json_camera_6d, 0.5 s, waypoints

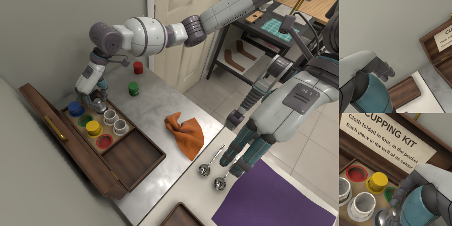R -293 -48 704, -7 55 83, -68 58 -44, 20, tips 22 37 153, 30 75 154, 5 79 154. L 168 59 376, -8 55 83, 68 -58 45, 119, tips 22 14 152, 30 -130 154, 6 -130 154. Base. Camera 674, 8 -55 -83
{"right": {"position": [-0.293, -0.048, 0.704], "rotation": [0.726, 0.603, -0.331, -0.684, 0.581, -0.440], "gripper": 0.020, "thumb": [0.022, 0.037, 0.153], "index": [0.030, 0.075, 0.154], "middle": [0.005, 0.079, 0.154]}, "left": {"position": [0.168, 0.059, 0.376], "rotation": [-0.732, -0.598, 0.325, 0.676, -0.583, 0.451], "gripper": 0.119, "thumb": [0.022, 0.014, 0.152], "index": [0.030, -0.130, 0.154], "middle": [0.006, -0.130, 0.154]}, "base": [0.000, 0.000, 0.000]}

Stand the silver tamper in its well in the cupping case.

{"right": {"position": [-0.289, -0.044, 0.707], "rotation": [0.731, 0.602, -0.322, -0.678, 0.587, -0.443], "gripper": 0.005, "thumb": [0.023, 0.056, 0.147], "index": [0.030, 0.065, 0.150], "middle": [0.006, 0.069, 0.150]}, "left": {"position": [0.169, 0.059, 0.377], "rotation": [-0.732, -0.599, 0.324, 0.676, -0.583, 0.451], "gripper": 0.119, "thumb": [0.022, 0.014, 0.152], "index": [0.030, -0.130, 0.154], "middle": [0.006, -0.130, 0.154]}, "base": [0.000, 0.000, 0.000]}
